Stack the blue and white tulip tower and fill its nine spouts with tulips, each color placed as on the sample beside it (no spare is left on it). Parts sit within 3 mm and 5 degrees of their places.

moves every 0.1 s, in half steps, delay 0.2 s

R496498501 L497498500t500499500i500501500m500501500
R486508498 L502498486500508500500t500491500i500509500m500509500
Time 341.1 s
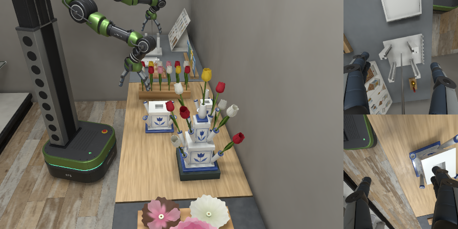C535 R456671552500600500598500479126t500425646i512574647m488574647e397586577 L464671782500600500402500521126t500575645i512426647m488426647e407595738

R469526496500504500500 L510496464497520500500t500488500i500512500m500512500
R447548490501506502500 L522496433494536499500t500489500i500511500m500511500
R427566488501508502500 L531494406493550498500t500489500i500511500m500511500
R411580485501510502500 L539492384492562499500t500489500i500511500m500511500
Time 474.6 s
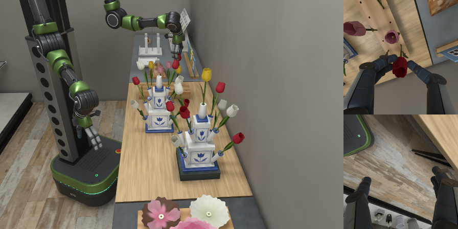C535 R411703479509599490575487435126t500425646i512574647m488574647e368613535 L514659630502600498546501589023t500522645i512485646m488478647e424612644

L542396423516534488500
L532402410518538491500
L522406400518538494500
L506412392517538499500
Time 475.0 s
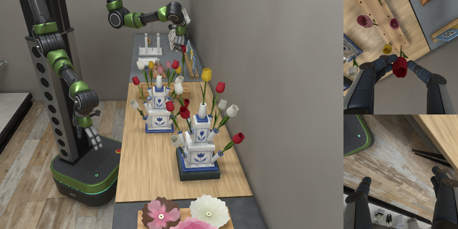C535 R411703479509599490575487435126t500425646i512574647m488574647e368613535 L520643619508600506561491579023t500522645i512485646m488478646e430610639

L489420387515538503500
L473428382515536509500
L460436382514534512500
L447444382513532513500
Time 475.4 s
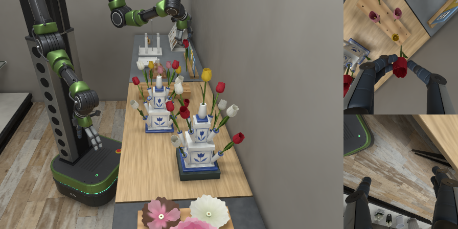C535 R411703479509599490575487435126t500425646i512574647m488574647e368613536 L520629601509599514576484563023t500522645i512485646m488478646e435606629

L438452383511532514500
L432456386511532514500
L426462388509532515500
L422466388510532513500
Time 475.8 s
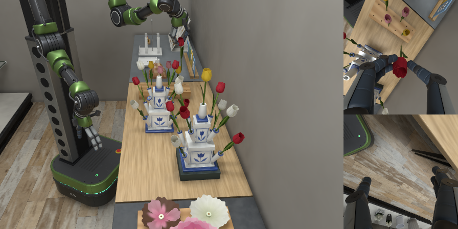C535 R411703479509599490575487435126t500425646i512574647m488574647e368613536 L511621582505598520587486547023t500522645i512485646m488478646e436602618

L418472389510530513500
L414476392509532511500
L412480391507532510500
L412484391508534507500
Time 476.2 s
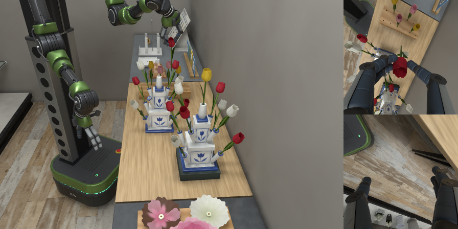C535 R410703479509599490575487435126t500425646i512574647m488574647e368613536 L498616563502597525595490530023t500522645i512485646m488478646e433598608

L410488393509536505500
L412492391510540503500
L414498392510542503500
L422504391508546501500
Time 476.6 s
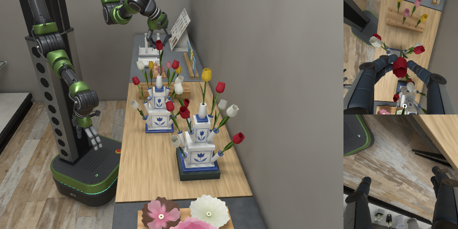C535 R410703479509599490575487435126t500425646i512574647m488574647e368613536 L484614546504595530599492511023t500522645i512485646m488478646e428594599

L428512396509546498500
L435516399508548497500
L441522404508548497500
L448528409506548498500
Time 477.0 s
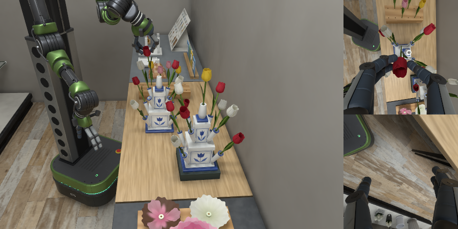C535 R410703479509599490575487435126t500425646i512574647m488574647e368613536 L472616528513593534598492485023t500522645i512485646m488478646e421589591

L452536418505546496500
L462544434505540496500
L473550452503532498500
L485544471502524499500
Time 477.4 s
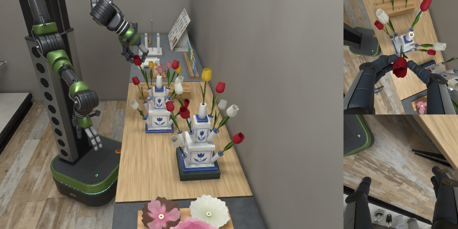C535 R410703479509599490575487435126t500425646i512574647m488574647e368613536 L465621514523592533591492460023t500522645i512485646m488478646e416586586

hold
hold
hold
L498500504
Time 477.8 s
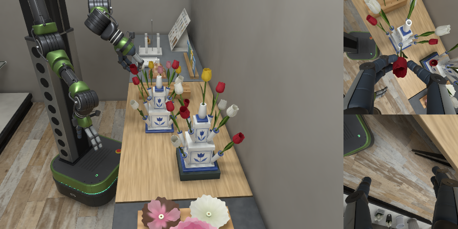C535 R410703479509599490575487435126t500425646i512574647m488574647e368613536 L463627509527591531586492450023t500522645i512485646m488478646e415585585

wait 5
L499498506
L499496506
hold
hold
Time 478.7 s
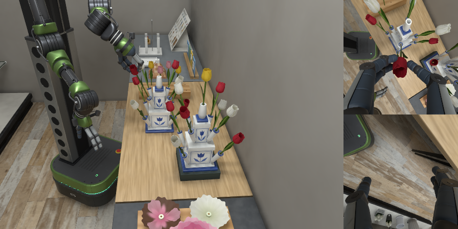C535 R411703479509599490575487435126t500425646i512574647m488574647e368613536 L463627510527591531586492450023t500522645i512485646m488478646e415586586

hold
L505500509501498502500
L508504514501498504500
L511512517
L509518515
